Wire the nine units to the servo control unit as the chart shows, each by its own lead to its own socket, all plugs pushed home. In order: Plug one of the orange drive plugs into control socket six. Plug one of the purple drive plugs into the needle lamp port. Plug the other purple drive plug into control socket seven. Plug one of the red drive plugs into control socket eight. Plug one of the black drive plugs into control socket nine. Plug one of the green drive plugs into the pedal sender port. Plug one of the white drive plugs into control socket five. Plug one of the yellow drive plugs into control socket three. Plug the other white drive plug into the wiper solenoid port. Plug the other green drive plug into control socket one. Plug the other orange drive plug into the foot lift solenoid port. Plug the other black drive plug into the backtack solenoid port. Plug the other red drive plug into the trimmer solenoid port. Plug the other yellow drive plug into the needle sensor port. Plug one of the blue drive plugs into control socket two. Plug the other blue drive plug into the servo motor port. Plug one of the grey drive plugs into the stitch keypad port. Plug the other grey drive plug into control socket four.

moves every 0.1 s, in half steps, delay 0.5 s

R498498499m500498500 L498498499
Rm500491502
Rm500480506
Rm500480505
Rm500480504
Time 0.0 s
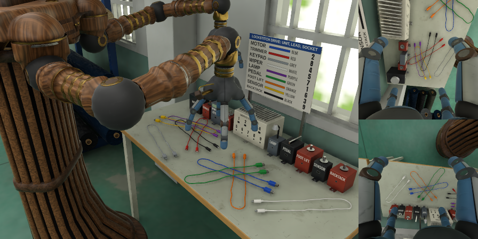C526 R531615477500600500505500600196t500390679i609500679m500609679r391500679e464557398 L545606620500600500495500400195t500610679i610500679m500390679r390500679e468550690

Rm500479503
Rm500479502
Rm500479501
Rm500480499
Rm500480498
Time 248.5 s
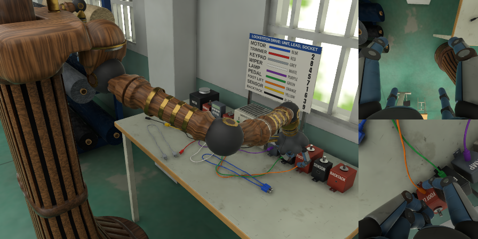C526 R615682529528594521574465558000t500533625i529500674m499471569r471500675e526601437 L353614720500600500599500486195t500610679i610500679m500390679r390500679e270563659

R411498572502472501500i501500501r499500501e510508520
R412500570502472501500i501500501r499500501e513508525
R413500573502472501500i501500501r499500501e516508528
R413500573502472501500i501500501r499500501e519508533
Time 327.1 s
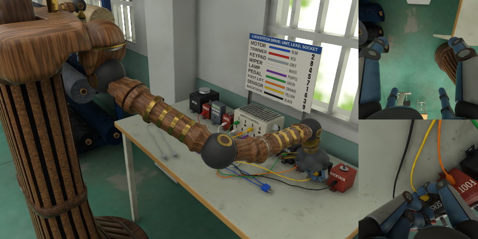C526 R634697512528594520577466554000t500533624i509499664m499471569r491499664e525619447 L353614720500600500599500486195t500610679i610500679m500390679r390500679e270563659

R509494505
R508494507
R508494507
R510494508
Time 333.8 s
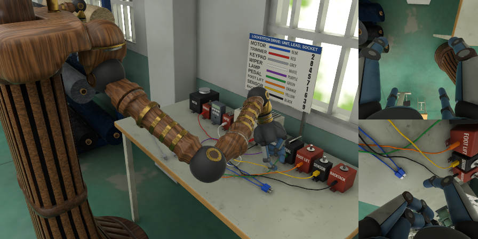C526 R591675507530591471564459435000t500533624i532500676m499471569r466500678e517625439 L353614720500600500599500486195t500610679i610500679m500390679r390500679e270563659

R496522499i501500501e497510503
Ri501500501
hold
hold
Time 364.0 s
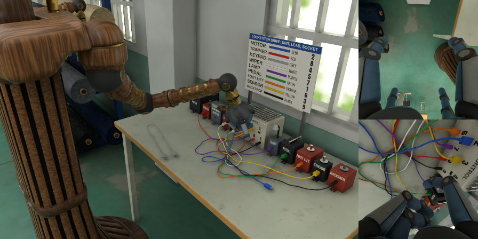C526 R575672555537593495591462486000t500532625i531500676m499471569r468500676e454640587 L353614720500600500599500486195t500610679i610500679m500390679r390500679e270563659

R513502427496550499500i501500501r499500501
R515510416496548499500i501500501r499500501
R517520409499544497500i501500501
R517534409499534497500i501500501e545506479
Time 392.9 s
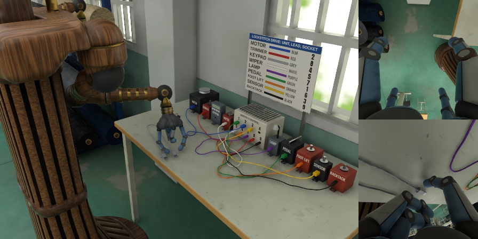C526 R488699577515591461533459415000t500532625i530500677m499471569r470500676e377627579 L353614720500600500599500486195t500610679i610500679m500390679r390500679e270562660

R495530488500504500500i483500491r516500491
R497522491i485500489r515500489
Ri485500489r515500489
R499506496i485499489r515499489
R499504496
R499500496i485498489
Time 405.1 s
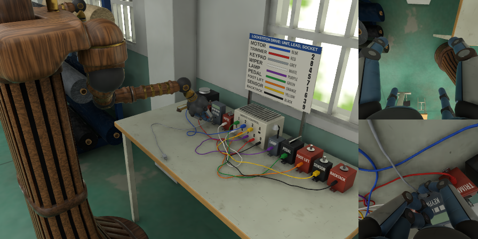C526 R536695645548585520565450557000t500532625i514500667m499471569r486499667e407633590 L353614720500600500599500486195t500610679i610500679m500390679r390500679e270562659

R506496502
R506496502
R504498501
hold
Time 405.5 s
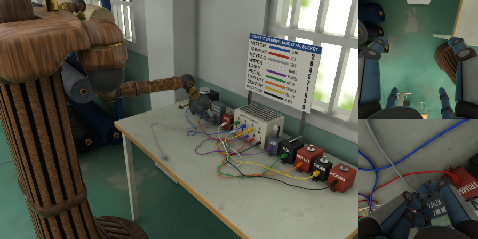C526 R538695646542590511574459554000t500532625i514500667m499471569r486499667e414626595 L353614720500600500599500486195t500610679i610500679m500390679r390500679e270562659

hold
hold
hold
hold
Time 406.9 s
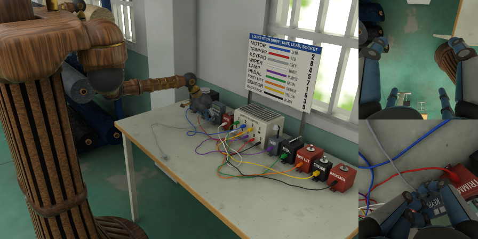C526 R539695647542590511574459553000t500532625i513499667m499471569r486498667e415626596 L353614720500600500599500486195t500610679i610500679m500390679r390500679e270562659

R487498489
R490498492
R496498494
hold
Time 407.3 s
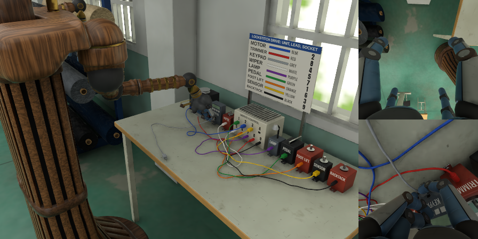C526 R538695646542590511574459553000t500532625i513500667m499471569r486499667e414627595 L353614720500600500599500486195t500610679i610500679m500390679r390500679e270562659

hold
hold
hold
hold
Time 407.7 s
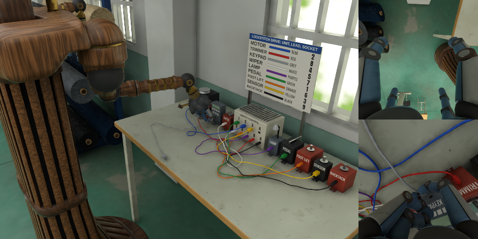C526 R536695645542590511574459553000t500532625i513500667m499471569r486499667e411627594 L353614720500600500599500486195t500610679i610500679m500390679r390500679e270562659

hold
hold
hold
R501498498504498499500
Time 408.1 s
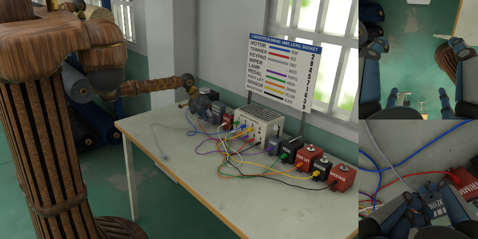C526 R536695645542590511574459553000t500532625i513500667m499471569r486499667e411627594 L353614720500600500599500486195t500610679i610500679m500390679r390500679e270562659

R501498498509496499500
R499498497513496498500
R501498496515494499500e487504496
R501498496515494499500
R503496497516494497500
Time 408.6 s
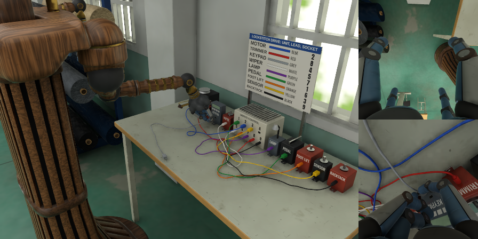C526 R536695645542590511574459553000t500532625i513500667m499471569r486499667e411627594 L353614720500600500599500486195t500610679i610500679m500390679r390500679e270562659

R501496496514494496500
R501498496511496499500
R501498498506498500500
hold
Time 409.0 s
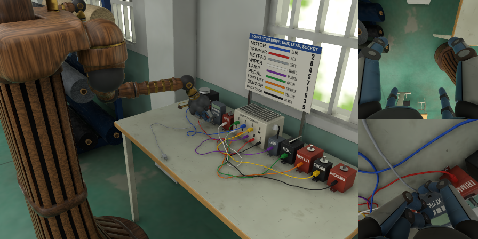C526 R536695645542588521571453552000t500532625i513500667m499471569r486499667e409629593 L353614720500600500599500486195t500610679i610500679m500390679r390500679e270563659

R499498497
hold
hold
hold
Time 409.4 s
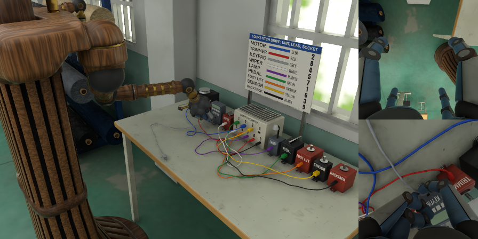C526 R536694645543585530569448550000t500532625i513500667m499471569r486500667e408631591 L353614720500600500599500486195t500610679i610500679m500390679r390500679e270563659

R503498499
R506498500
R508496502
R507496504
R507498504
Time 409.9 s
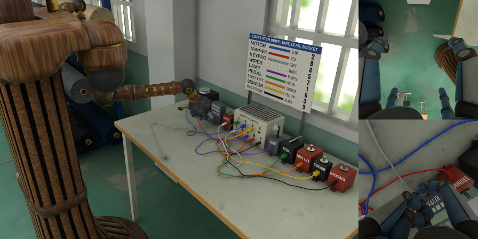C526 R536694645543585531569447550000t500532625i513500667m499471569r486500667e407631591 L353614720500600500599500486195t500610679i610500679m500390679r390500679e270563659

R508498502
R508498502
R508498502
hold
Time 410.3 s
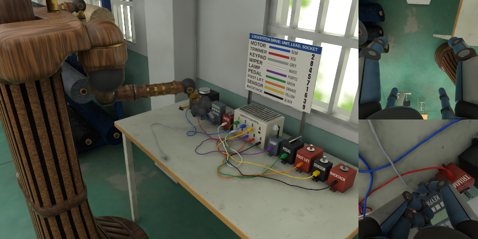C526 R538694647543585531569447550000t500532625i513500667m499471569r486499667e409631592 L353614720500600500599500486195t500610679i610500679m500390679r390500679e270563659

hold
hold
hold
hold
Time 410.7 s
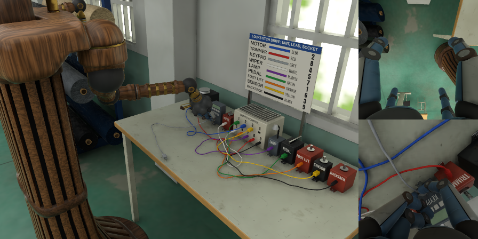C526 R540694648543585531569447550000t500532625i514499667m499471569r486498667e411631592 L353614720500600500599500486195t500610679i610500679m500390679r390500679e270563659

R506498500
R510498503
R511498506499502502500
R511498506
R513498504499500502500
R515498505
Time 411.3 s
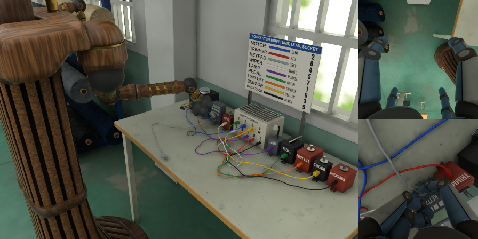C526 R540694648543585531569447550000t500532625i514498667m499471569r486498667e411631593 L353614720500600500599500486195t500610679i610500679m500390679r390500679e270563659

R515498507500500500500e518486510
R516498507500502500500e518486510
R518498510500502500500
R515500507499500502500
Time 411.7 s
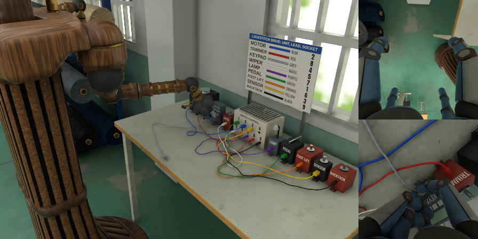C526 R541694649541586530570449550000t500532625i514495667m499471569r486495667e414629594 L353614720500600500599500486195t500610679i610500679m500390679r390500679e270563659

R513500506500500500500
R513500504
hold
hold
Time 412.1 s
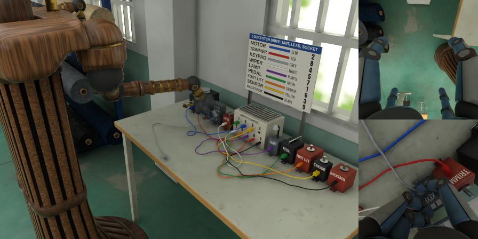C526 R543693650541587529571450550000t500532625i514493667m499471569r486493667e417627595 L353614720500600500599500486195t500610679i610500679m500390679r390500679e270562660

R506502500
R501504496i490505494r509505494
R497504495
R496504492
R492504491i490502494r510501494
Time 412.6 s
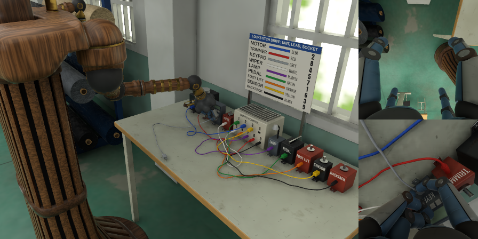C526 R543693650540587529571451550000t500532625i514492667m499471569r486491667e418627596 L353614720500600500599500486195t500610679i610500679m500390679r390500679e270562660

R491502489i490500494
hold
R496500492
R497500495
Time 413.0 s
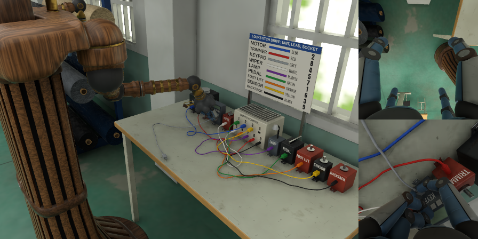C526 R543693650541587529571450550000t500532625i514495667m499471569r486495667e416628595 L353614720500600500599500486195t500610679i610500679m500390679r390500679e270562660

hold
hold
Ri502500500r498500500
Ri502501500r498501500
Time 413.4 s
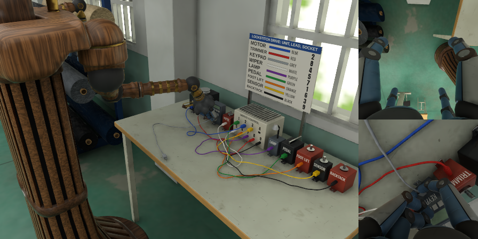C526 R542694649541587529571450550000t500532625i514497668m499471569r487496667e414628594 L353614720500600500599500486195t500610679i610500679m500390679r390500679e270562659

Ri502503500r498503500
Ri503503501r496503502
Ri504502502r496502503
Ri504501502r496501503
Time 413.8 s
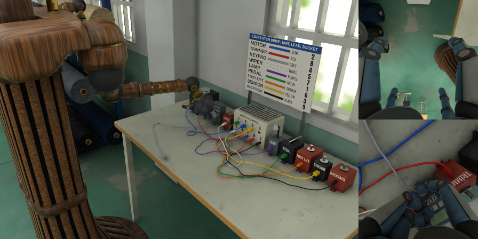C526 R541694649541587529571450550000t500532625i513497667m499471569r489496665e414628594 L353614720500600500599500486195t500610679i610500679m500390679r390500679e270562659

Ri504500502r496501503
Ri504500502r496501502
Ri504500502r496501502
Ri504500502r496501502
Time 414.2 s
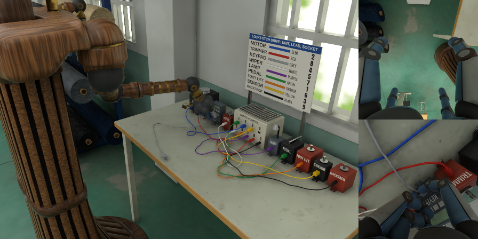C526 R541694648541587529571450550000t500532625i516499667m499471569r487499666e414628594 L353614720500600500599500486195t500610679i610500679m500390679r390500679e270562659

Ri504500502r496500502
Ri504500502r496500502
R499496497i505500503r495500503
R492486493i505500502r495500503
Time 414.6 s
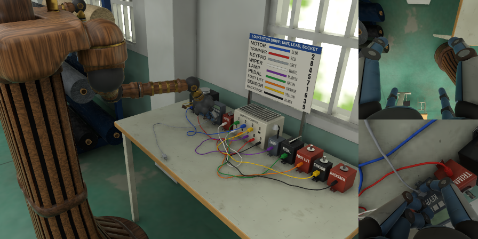C526 R541694648541587529571450550000t500532625i520500670m499471569r482500669e414628594 L353614720500600500599500486195t500610679i610500679m500390679r390500679e270562659

R483472486i504500502r495500503
R469448471500504500500i503500502r495500502e461478502
R454430455499510502500r495500502e442466502
R441426443499520502500i502500501r496500502e428464495
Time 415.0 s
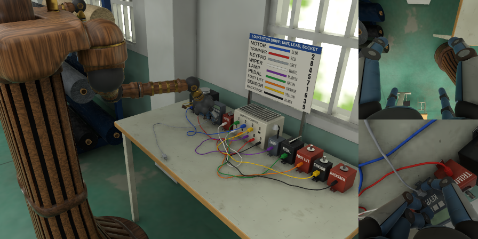C526 R541694648541587529571450550000t500532625i525500672m499471569r477500672e414628594 L353614720500600500599500486195t500610679i610500679m500390679r390500679e270562659

R438436431497530501500i502500501e423466490
R439454428497540503500i502500501r498500501e425466486
R439470428497548503500r498500501e430466483
R444482433497552503500i501500501r498500501
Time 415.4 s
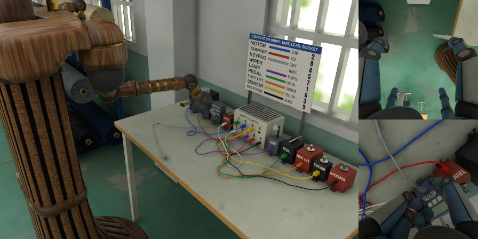C526 R535684643542587528573450547000t500532625i530500675m499471569r471500675e405624594 L353614720500600500599500486195t500610679i610500679m500390679r390500679e270562659

R448492439497554503500
R452498442497554503500i501500501r499500501
R453500443499552504500i501500501r499500501
R453500443499552504500r499500501
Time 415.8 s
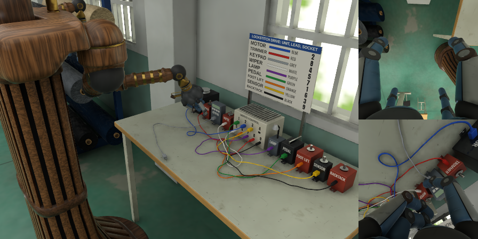C526 R521673628546587515583451526000t500532626i531500676m499471569r468500676e388618591 L353614720500600500599500486195t500610679i610500679m500390679r390500679e270563659

R453500443499552504500i501500501r499500501e475478492
R453500443499552504500i501500501r499500501e478474495
R453498443499552504500i501500501
R453498443499552504500i501500501
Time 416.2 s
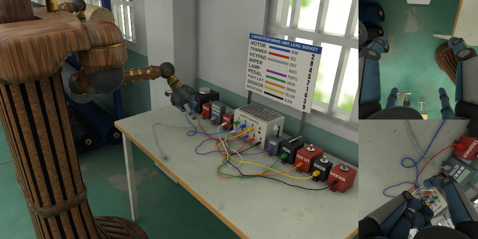C526 R512672617547588499588453496000t500532625i533500677m499471569r467500677e378613587 L353614720500600500599500486195t500610679i610500679m500390679r390500679e270563660

R453500443499552504500
R452502440501552504500
R451504438501552503500
R446510432499550502500e484506484
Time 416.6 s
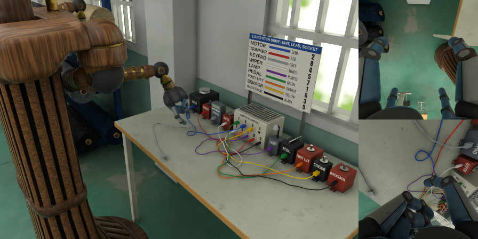C526 R500672602540590481580455459000t500532625i534500678m499471569r465500679e373609585 L353614720500600500599500486195t500610679i610500679m500390679r390500679e270562660

R442520426499548502500
R442534426501540503500
R448544435501528503500
R466548455499516502500
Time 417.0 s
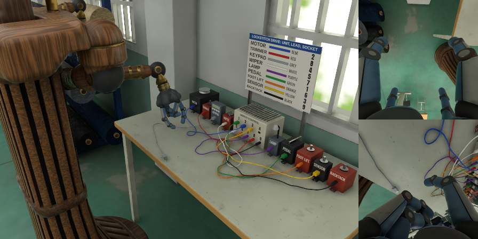C526 R489673590529591469559458432000t500532625i535500679m499471569r465500679e369607583 L353614720500600500599500486195t500610679i610500679m500390679r390500679e270562660

R484548478499508502500
R494536492499504502500
R499522496
hold
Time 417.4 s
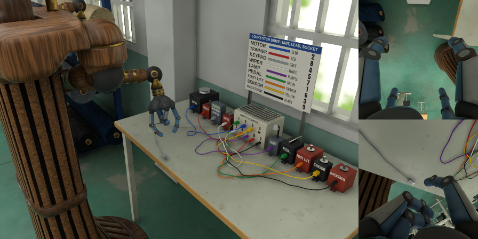C526 R477678576519591463539459418000t500532625i535500679m499471569r465500679e363610576 L353614720500600500599500486195t500610679i610500679m500390679r390500679e270562660

R499502497
hold
hold
hold
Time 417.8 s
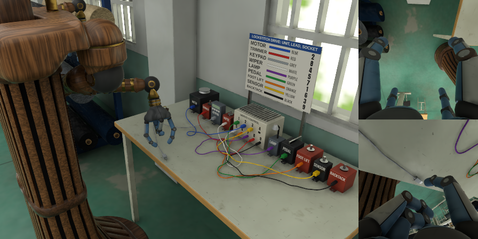C526 R474688572516591462535458416000t500532626i535500679m499471569r465500679e363614574 L353614720500600500599500486195t500610679i610500679m500390679r390500679e270562660

R501512498500502500500
R501528498500504500500
R501540498500506500500
R501542498
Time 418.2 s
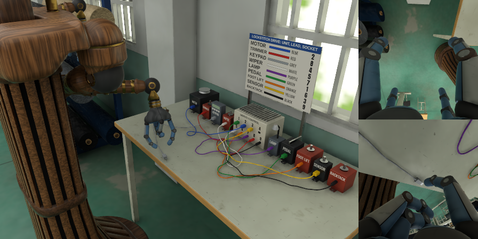C526 R474688572516591462535459416000t500532625i535500679m499471569r465500679e363614574 L353614720500600500599500486195t500610679i610500679m500390679r390500679e270562660

R501534498
R501522498
R499510497
hold
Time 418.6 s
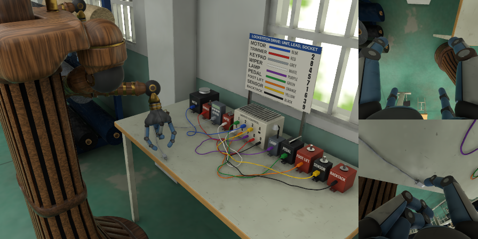C526 R474695572514591461532458415000t500532626i535500679m499471569r465500679e364616574 L353614720500600500599500486195t500610679i610500679m500390679r390500679e270562660

hold
R501500498
hold
hold
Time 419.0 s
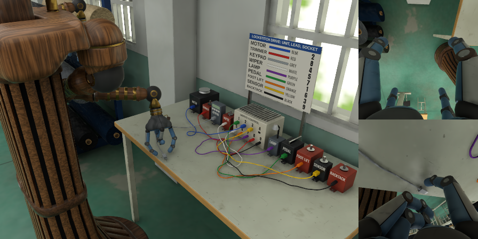C526 R474699572514591461532458415000t500532625i535500679m499471569r465500679e365619574 L353614720500600500599500486195t500610679i610500679m500390679r390500679e270562660

hold
Ri499500500r501500500
Ri498500499r502500499
hold
Ri498500499r502500499
Ri498500499r502500499
Ri498500499r502500499
Ri498500499r502500499
Ri498500499r502500499
Ri498500499r502500499
Ri498500499r502500499
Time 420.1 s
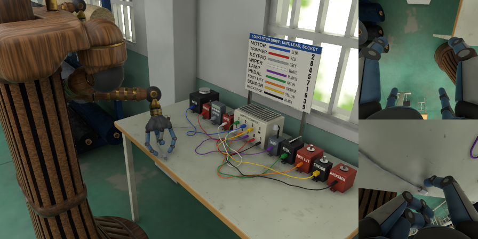C526 R474699572514591461532458415000t500532626i531500677m499471569r469500677e365619574 L353614720500600500599500486195t500610679i610500679m500390679r390500679e270562660

Ri498500499r502500499
Ri498500499r502500499
R501502496i483500491r517500491
R502516494r517500491e500502500
R502528492503498499500i484500491r516500491e501508496
R504522493i485500489r515500489
Ri485500489r515500489
R499502497500500500500i486500488r514500488
R499498497i486500488r514500488
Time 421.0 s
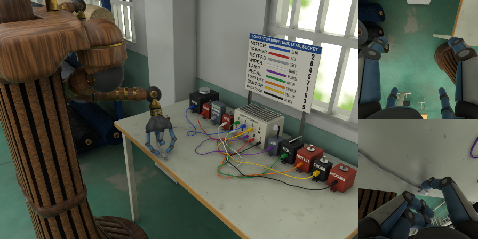C526 R474702572515591461532459415000t500532625i515500669m499471569r485500669e365619574 L353614720500600500599500486195t500610679i610500679m500390679r390500679e270562660

R501494498
R501486498
R499476497498500499500
R499464497496500499500
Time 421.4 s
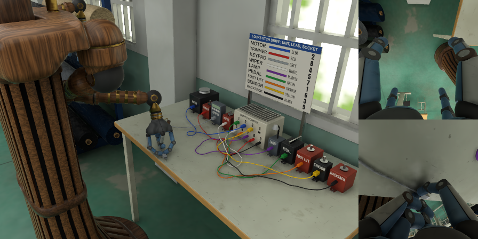C526 R475704572515591462533459415000t500532625i509500664m499471569r491500664e365621573 L353614720500600500599500486195t500610679i610500679m500390679r390500679e270562660

R501456498490500497500
R500452500485500493500
R498450499482500492500
R498450499481500494500
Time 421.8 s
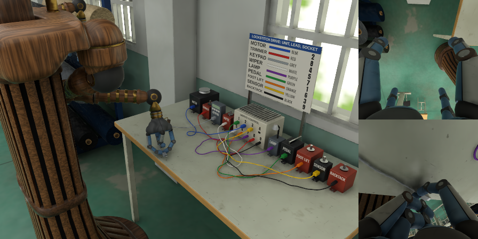C526 R475700572515591461533458415000t500532625i509500664m499471569r491500664e365620573 L353614720500600500599500486195t500610679i610500679m500390679r390500679e270562660

R501464498485500495500
R501478498490500497500
hold
hold
